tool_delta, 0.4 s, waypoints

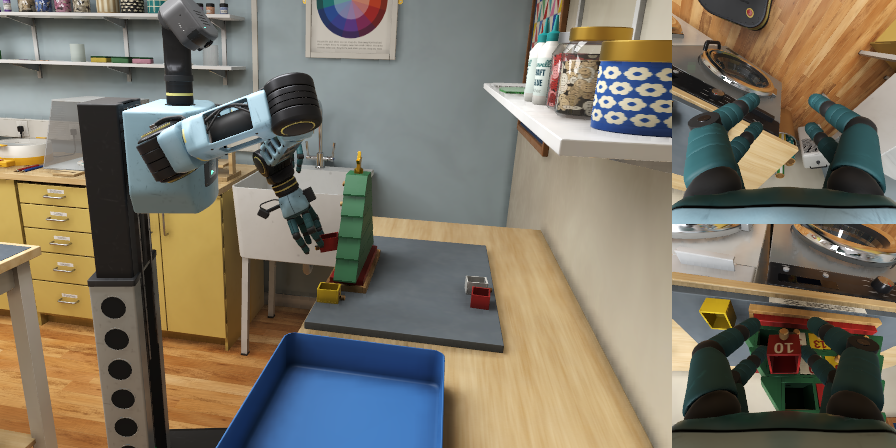R -44 425 1225, 45 89 -2, 4 0 100, 47, tips 18 -32 131, 19 32 131, -19 26 133, -19 -26 133. L -139 336 1686, -1 100 0, -37 0 93, 50, tips 19 33 131, 19 -33 131, -19 -33 131, -19 33 131. Base. Camera 1417, 1 30 95, 100 -2 0

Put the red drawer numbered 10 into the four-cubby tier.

R489500502504510508500t500500500i500501500m500487497r500513497 L500500500500500500499t500500500i500500500m500500500r500500500 B500500500
